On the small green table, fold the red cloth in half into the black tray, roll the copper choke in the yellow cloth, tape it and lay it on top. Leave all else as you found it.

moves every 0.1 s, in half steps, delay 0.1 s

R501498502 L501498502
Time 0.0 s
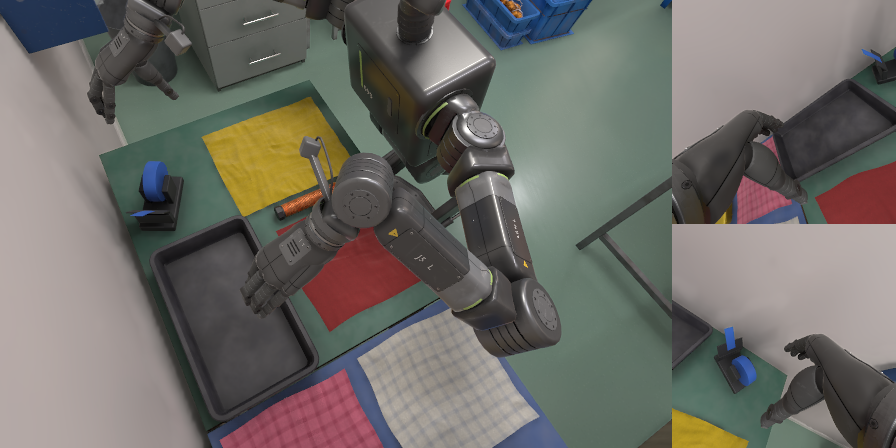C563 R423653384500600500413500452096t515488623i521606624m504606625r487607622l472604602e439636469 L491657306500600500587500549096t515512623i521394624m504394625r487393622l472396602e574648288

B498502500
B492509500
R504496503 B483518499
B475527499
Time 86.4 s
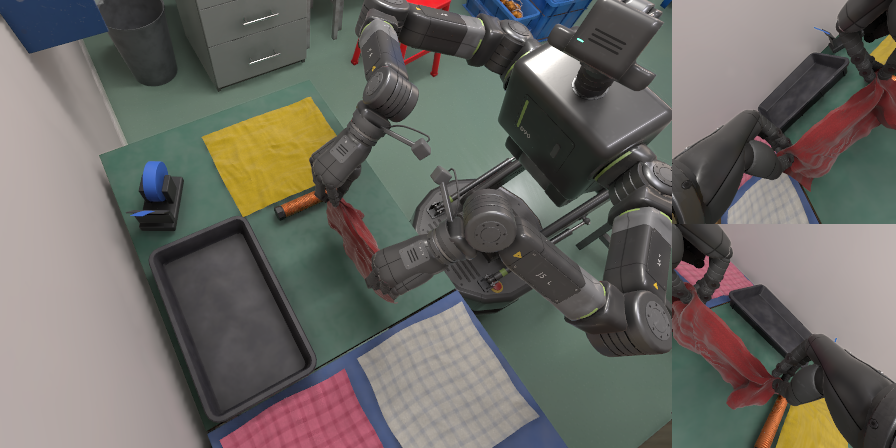C563 R511677353492599494424490436000t517535624i525548625m506547625r490543556l478542551e536651449 L533678312491600497595509530000t516461623i523449626m505450623r489457556l478458551e627661290

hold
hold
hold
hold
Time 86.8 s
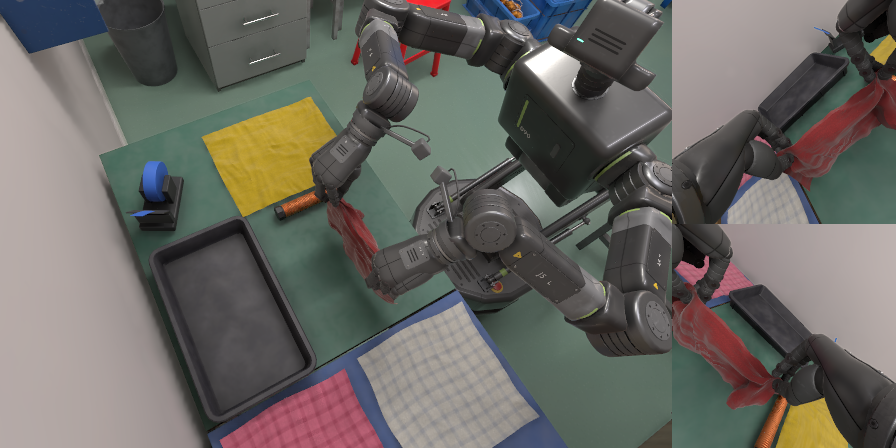C563 R511677353492599494424490436000t517535624i525548625m506547625r490543556l478542551e536651449 L533678312491600497595509530000t516461623i523449626m505450623r489457556l478458551e627661290

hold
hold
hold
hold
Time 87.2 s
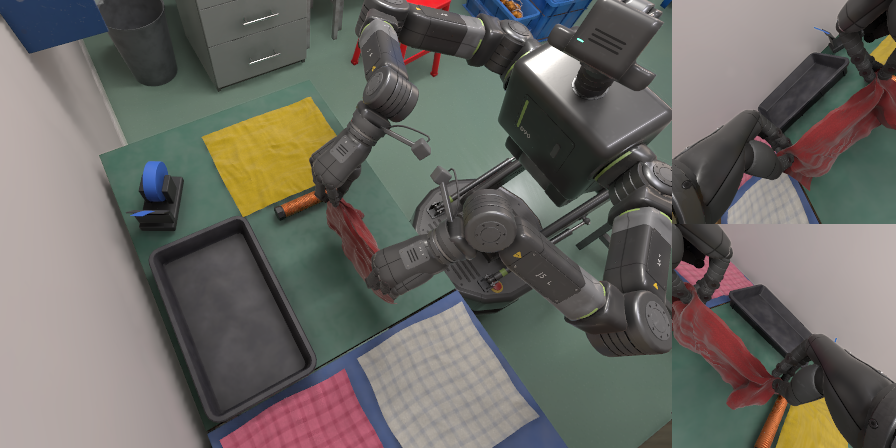C563 R511677353492599494424490436000t517535624i525548625m506547625r490543556l478542551e536651449 L533678312491600497595509530000t516461623i523449626m505450623r489457556l478458551e627661290

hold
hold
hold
B502500500
B510501501
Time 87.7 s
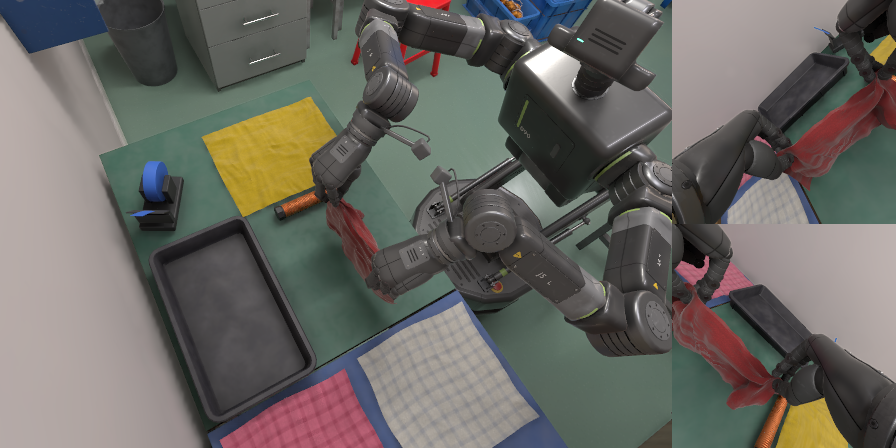C563 R511677353492599494424490435000t517535624i525548625m506547625r490543556l478542551e536651449 L533678312491600497595509530000t516461623i523449626m505450623r489457556l478458551e627661290

B522501501
B535502502
B544503502
B548503502
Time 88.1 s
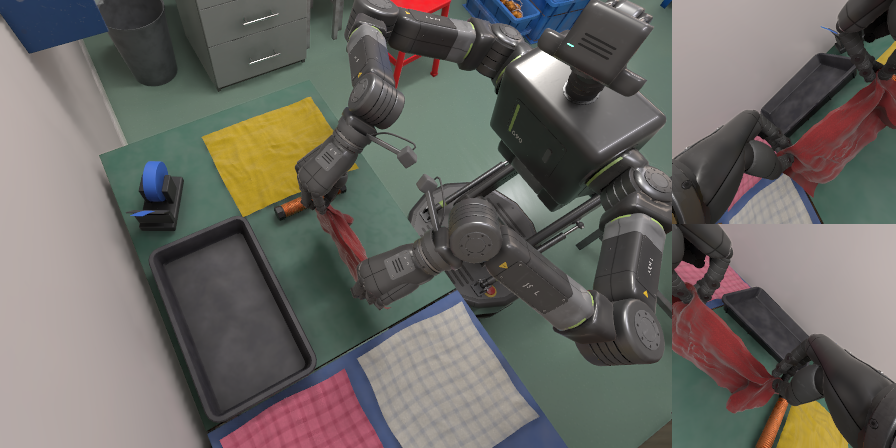C563 R502677347492599493425490435000t517535624i525548625m506547625r490543556l478542551e529651444 L524677306491600497595510530000t516461623i523449626m505450623r489457556l478458551e620661285

B548503502
B544503503
B535502502
B524501501
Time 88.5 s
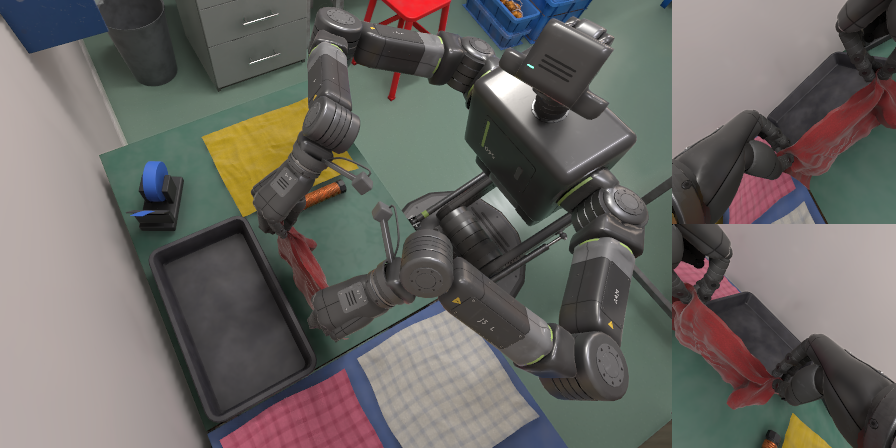C563 R486678336493600493425490435000t517535624i525548625m506547625r490543556l478542551e512651433 L509678296491600497595509531000t516461623i523449626m505450623r489457556l478458551e604661274

B512501500
hold
hold
hold
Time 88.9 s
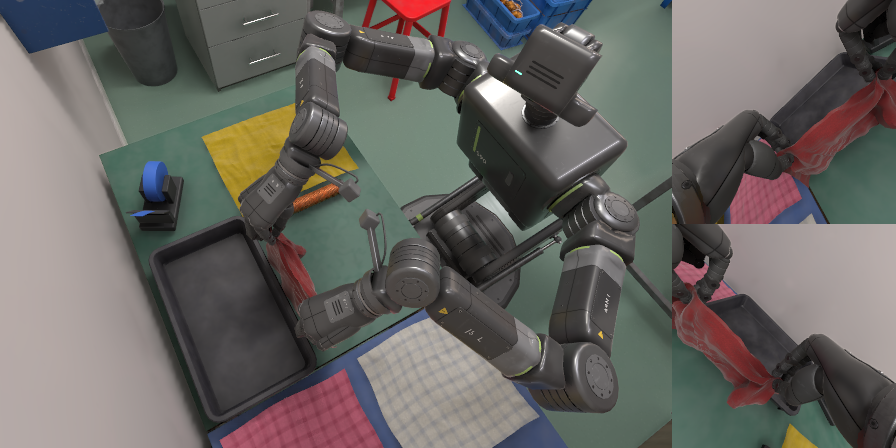C563 R482677332492599493425490435000t517535624i525548625m506547625r490543556l478542551e506651429 L505677292491600497595510531000t516461623i523449626m505450623r489457556l478458551e599661270

hold
L495502498500500500500
L500498500
L504496503
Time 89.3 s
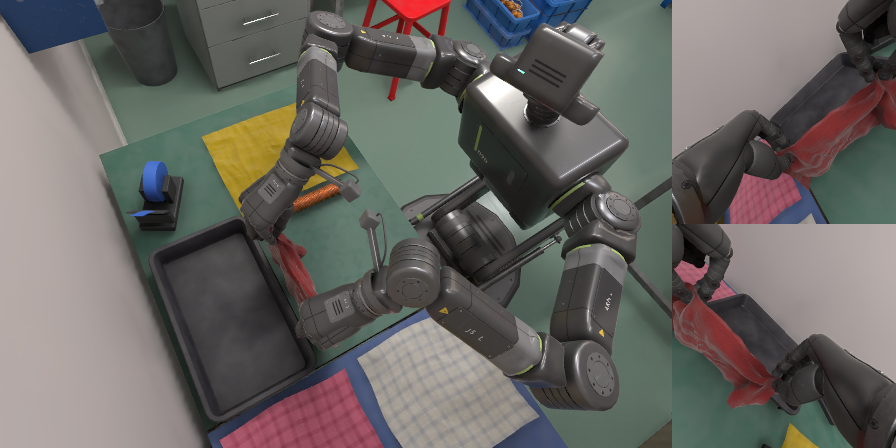C563 R481678332493600494425490435000t517535624i525548625m506547625r490543556l478542551e506651429 L504678292491600497595509531000t516461623i523449626m505450623r489457556l478458551e599661271

hold
hold
hold
R501498502 L501498502
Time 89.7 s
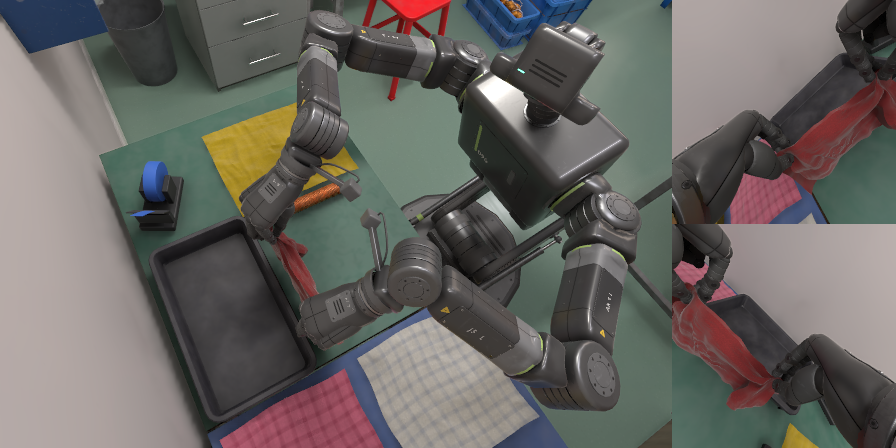C563 R482677332492599493425490435000t517535624i525548625m506547625r490543556l478542551e506651429 L504678292491600497595510531000t516461623i523449626m505450623r489457556l478458551e599661270

hold
hold
hold
hold
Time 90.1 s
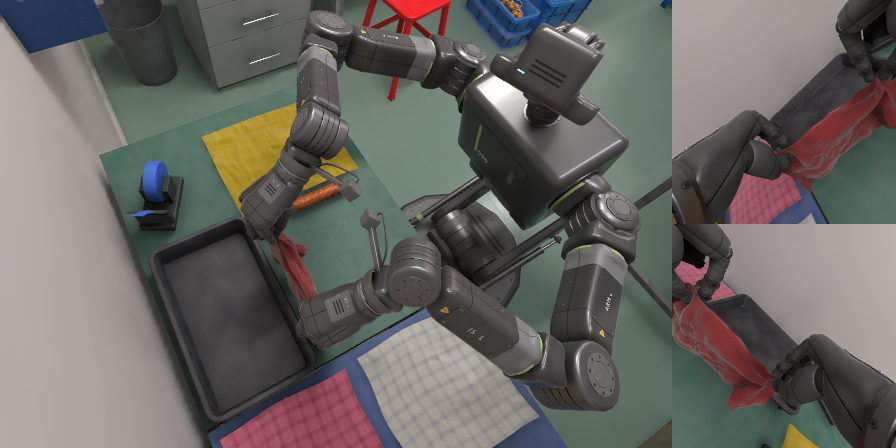C563 R482677332493600493425490435000t517535624i525548625m506547625r490543556l478542551e506651429 L504678292491600497595510531000t516461623i523449626m505450623r489457556l478458551e599661270

R506498519499500503500 L507496517499500503500
R507498533496500505500 L506498531498500505500
R485506535493502508500 L485506531497502511500
R456518519491502509500 L457518517496502514500
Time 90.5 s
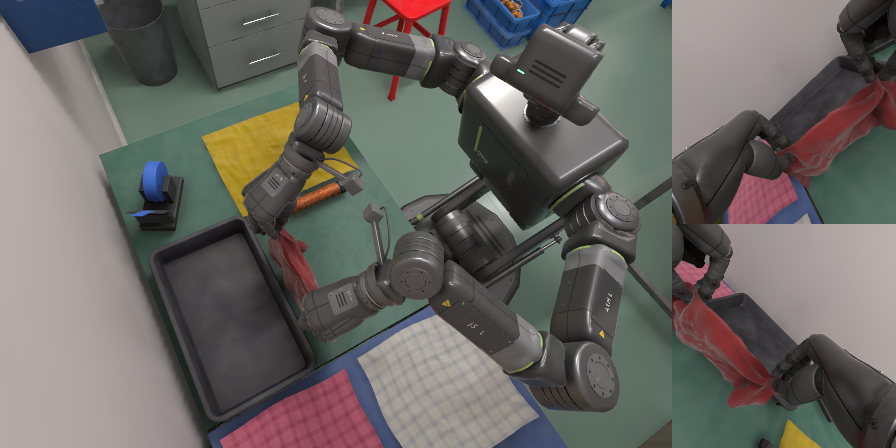C563 R482677336490599492425487435000t517535624i525548625m506547625r490543556l478542551e506651432 L505677296488599496594512531000t516461623i523449626m505450623r489457556l478458551e599661270

R433530493493500508500 L433530491497502511500
R425532470493500508500 L425532470498500508500
R426534461495500507500e498524462 L426534461498500508500
R433536461496500505500e500522459 L433534461498500508500
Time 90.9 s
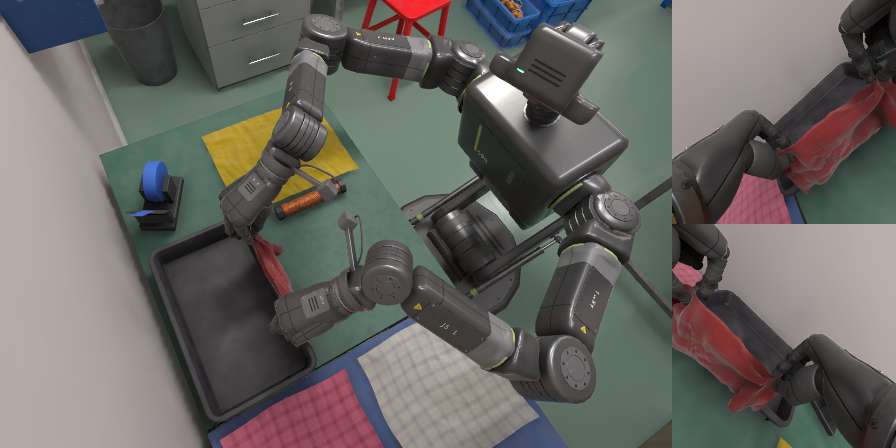C563 R469683333485598487426480436000t517535624i525548625m506547625r490543556l478542551e504657434 L491683293482598494594519530000t516461623i523449626m505450623r489457556l478458551e593665273

R438536465496500505500 L439538463497500506500
R443542470496500505500 L443542467498500505500
R448542471 L448544471498500505500
R452542474497500504500 L453542473e472516524
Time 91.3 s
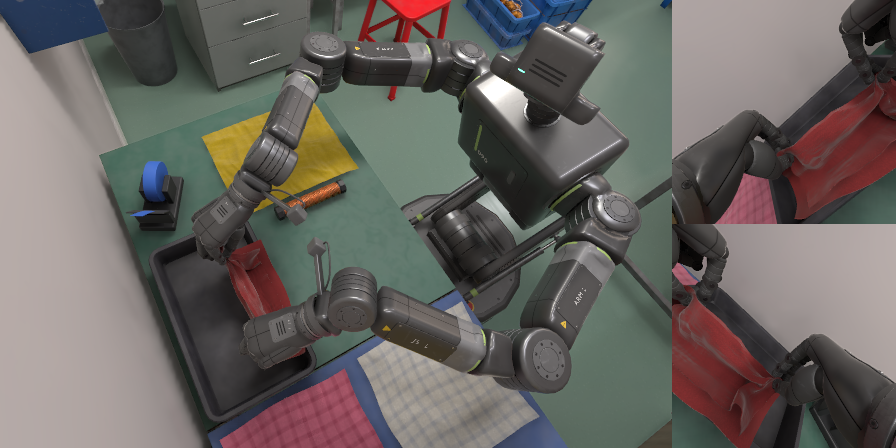C563 R456692326483597485426477437000t517535624i525548625m506547625r490543556l478542551e504661426 L479692286478597493593523529000t516461623i523449626m505450623r489457556l478458551e587669277

R458536477 L460538476
R464536481 L463534479
R467536481 L467534481
R468534483 L467534481499498503500
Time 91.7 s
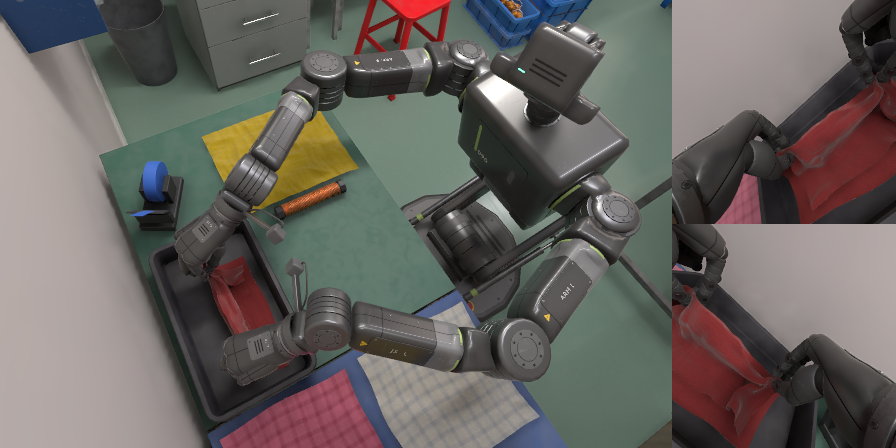C563 R448700321482597484427476437000t517535624i525548625m506547625r490543556l478542551e506666418 L470700281477597493593524529000t516461623i523449626m505450623r489457556l478458551e582672282

R471530484 L471532484
R477524487 L477526487
R487514493 L487512493
hold
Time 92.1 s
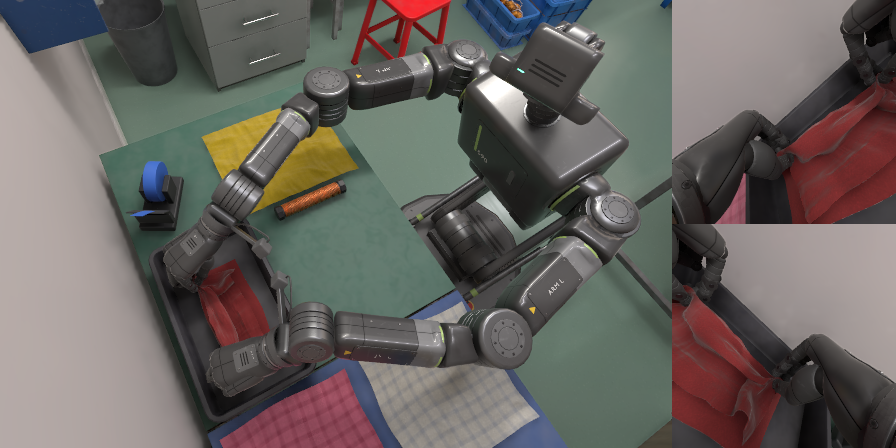C563 R442706318482597484427476437000t517535624i525548625m506547625r490543556l478542551e508670411 L464706278477597493592524530000t516461623i523449626m505450623r489457556l478458551e577675287

hold
hold
hold
Rt500519493i496491496m499492495 Lt501483494i497512496m500504498r500500501l500500501
Rt499509497i498502500m500503498r500498504l501499503 L503498501t500494497i500501498m501496500r500501502l501502502
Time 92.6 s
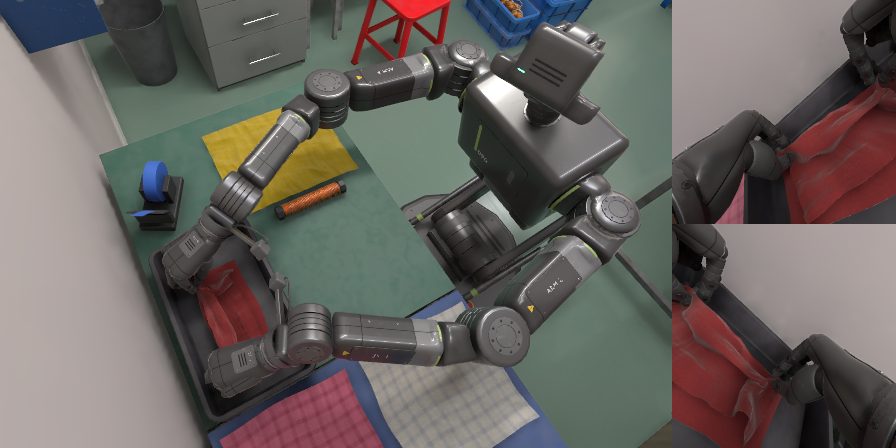C563 R442706318481597484427476437000t517535624i525548625m506547625r490543556l478542551e508670410 L464706278476597492592525530000t516461623i523449626m505450623r489457556l478458551e577675288

Rt498497500i500513501m500515501r500496506l501497505 Lt500507501i501489501m501487502r500501505l500501504
Rt498492501i499513500m500517501r500498505l500498504 Lt499512501i500486500m501485502r500502505l501501505
Rt498489501i500516500m500517500 Lt499513502i500485500m501488502l501501504
Rt499494501i499509500m500507500r500500502l500500502 Lt500507500i500493499m500495500r500500502l500500502
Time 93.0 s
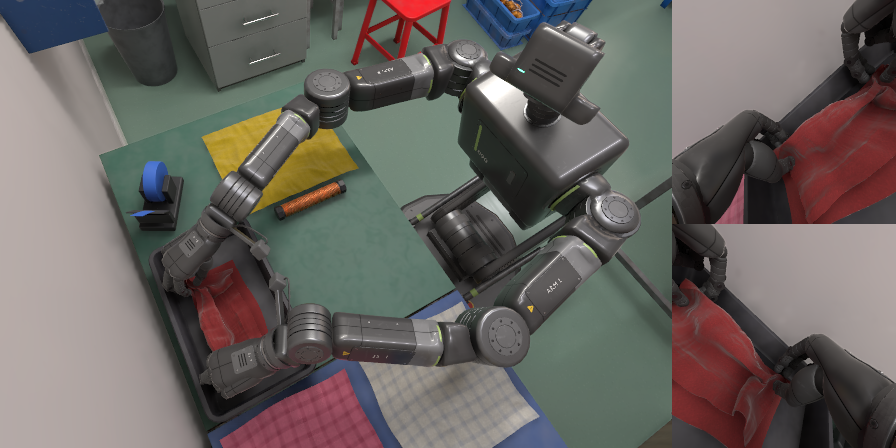C563 R441706318481597484427476437011t515533624i524558626m506560626r490540562l479539556e508670410 L464706277476597492592525530012t515466624i524440626m506438625r490458561l478460555e577675288

Rt500498500i500504500m500502500r500500502 Lt500502500m500499500r500500502l500500502
Rr500500502
Rr500500502l500500502 Lr500500502
Rr500500502 Lr500500502l501500501
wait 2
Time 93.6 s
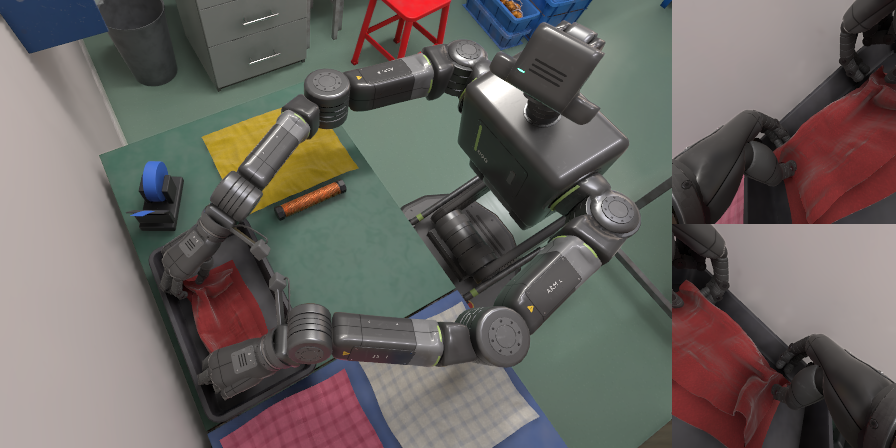C563 R442706318481597484427476437025t515527624i524566625m506567626r490540566l478539559e508670410 L464706278476597492592525530025t515473624i524433625m506433625r490459565l479460559e577675288

Lr500501501l500501501
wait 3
R504478503t500495500i500505500m500505500 L504478503t500506500i500494500m500494500
R507458505500498500500t500489500i500511500m500511500 L506458503t500511500i500489500m500489500
R520434516500490500500t500488500i500512500m500512500 L523430504500502500500t500516500i500485500m500484500
R535430531502478499500e486470546 L546420505i500488500m500488500
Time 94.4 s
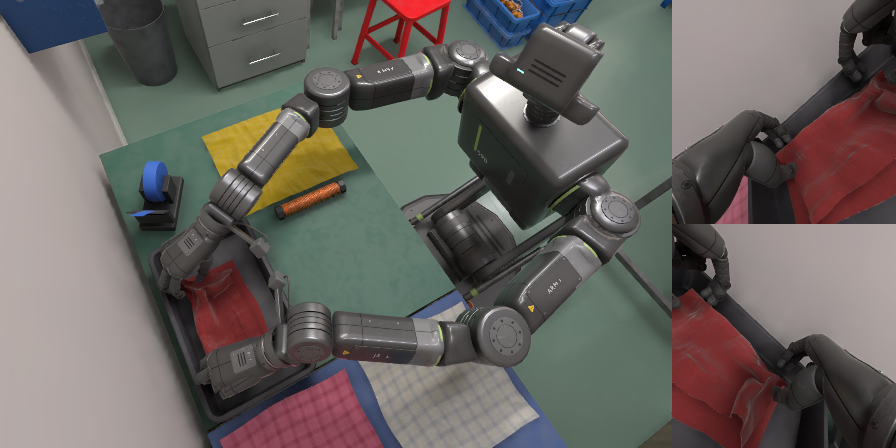C563 R442703318481597484427476436035t515522624i524572625m506572626r490540566l478539559e508669410 L464703278476597493592525530036t515478624i524428625m506428625r490460566l478461560e577674288

R549442544504468500500 L575430507501502497500e551474447
R557468551504464500500 L594450510501502497500t500503500e568484436
R561490553504462498500 L608468510502504495500e578494435
R559500554505460497500 L612478509e581500440
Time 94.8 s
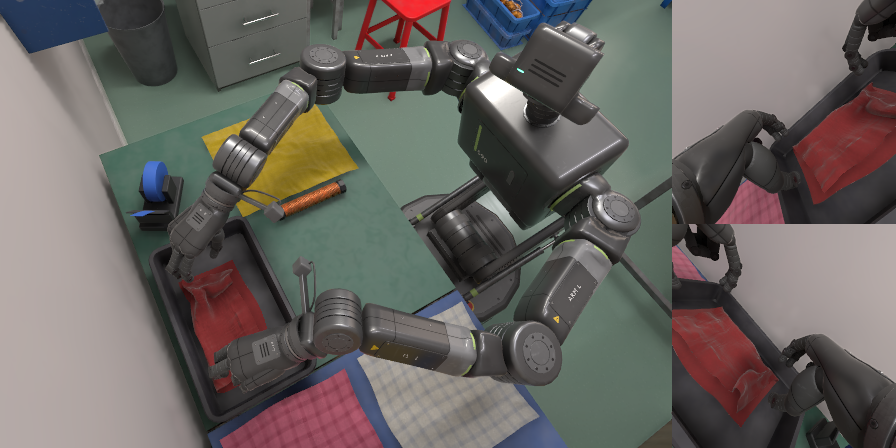C563 R450692325484597483440477424050t515515624i524579625m506580626r490540566l478539559e505664423 L477690279477597493593524529059t515490624i524416625m506416625r490460566l478461560e586669278

R558502553505460497500 L613480511502504495500
R560502552505460497500 L613480511
R561502553504460498500 L613478511503504496500
R561502553504460498500 L613482511502504495500
